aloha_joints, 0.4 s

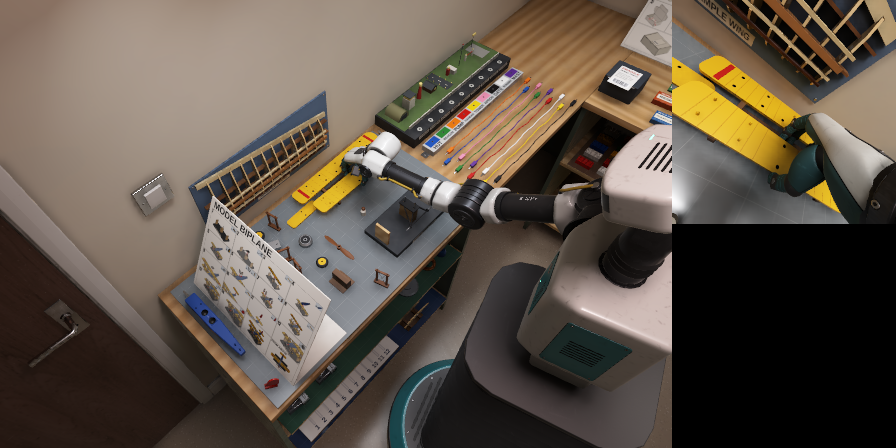R joints 44 12 42 3 -50 9, 647 -374 885, -1 0 -100, 97 -26 -1, 51, tips 15 14 124, 23 80 125, 6 80 125, -10 40 59, -21 40 53. Torso joints 449. Base. Camera 176 503 2071, 30 -48 -82, -87 -49 -4
[0.759, 0.201, 0.733, 0.047, -0.871, 0.151, 0.53, 0.015, 0.014, 0.124, 0.023, 0.080, 0.125, 0.006, 0.080, 0.125, -0.010, 0.040, 0.059, -0.021, 0.040, 0.053, 0.449, 0.000, 0.000, 0.000]

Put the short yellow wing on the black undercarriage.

[0.689, 0.214, 0.969, 0.058, -1.038, 0.165, 0.38, 0.015, 0.032, 0.121, 0.023, 0.071, 0.124, 0.006, 0.072, 0.123, -0.011, 0.042, 0.056, -0.021, 0.041, 0.052, 0.449, 0.000, 0.000, 0.000]
